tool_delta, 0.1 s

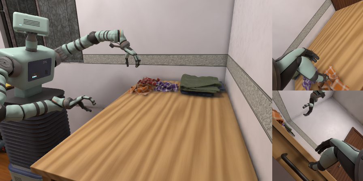R -261 374 878, 82 54 -18, 53 -84 -11, 39, tips 13 14 104, 18 65 105, 4 66 105. L -32 185 1062, 0 100 -1, -86 0 52, 52, tips 12 -7 104, 17 -72 105, 3 -71 105. Base. Camera 1160, -1 31 95, 100 4 0

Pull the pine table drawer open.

R494476521485499501501t500498500i500500500m500499500 L500500500500500500501t500500500i500500500m500500500 B500500500
